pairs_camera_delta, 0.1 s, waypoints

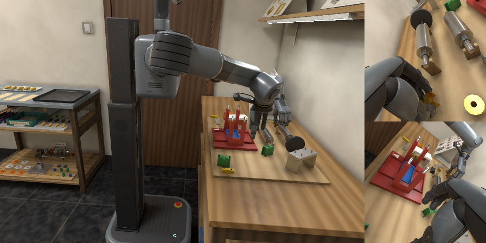R 275 35 918, -3 93 37, 31 -35 88, 71, tips 17 3 124, 28 90 125, 6 90 125, -17 90 121. L 539 14 1344, -4 93 37, -22 -37 90, 18, tips 16 -29 123, 25 -63 125, 6 -63 124, -14 -64 121. Base. Camera 1283, 4 -93 -37

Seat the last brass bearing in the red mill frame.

R: position x=-1 y=+0 z=+1 rotation rx=+0.0 ry=-0.1 rz=-0.1 grip=+1 thumb thumb_x=+0 thumb_y=+0 thumb_z=+0 index index_x=+0 index_y=-1 index_z=+0 middle middle_x=+0 middle_y=+0 middle_z=+0 ring ring_x=+0 ring_y=-1 ring_z=+0 | L: position x=-8 y=-43 z=-28 rotation rx=-0.1 ry=+0.0 rz=-0.1 grip=-14 thumb thumb_x=+2 thumb_y=-16 thumb_z=-5 index index_x=-1 index_y=+9 index_z=-2 middle middle_x=+0 middle_y=+4 middle_z=-1 ring ring_x=+0 ring_y=+2 ring_z=-1 | base forward=+0 left=+0 turn_left=+0.0
